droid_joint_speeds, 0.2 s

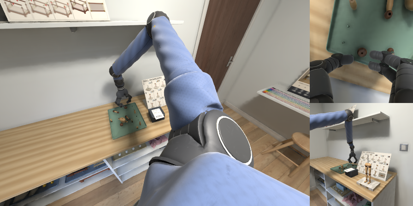R joints -59 136 21 92 -44 20 56, 778 -556 54, -1 -1 -100, 23 97 -1, 35, tips 0 -30 158, 15 28 160, -15 28 160. Torso joints 719. Base. Head -56 40. Camera 106 -79 724, 42 -63 -65, -83 -56 0

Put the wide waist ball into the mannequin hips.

[-0.14, 0.04, 0.03, -0.07, 0.06, -0.03, 0.05, 0.77, 0.000, 0.000, 0.000, 0.000, 0.000, 0.000, 0.000, 0.000, 0.000, 0.000, 0.000, 0.000, 0.00, 0.00, 0.00]
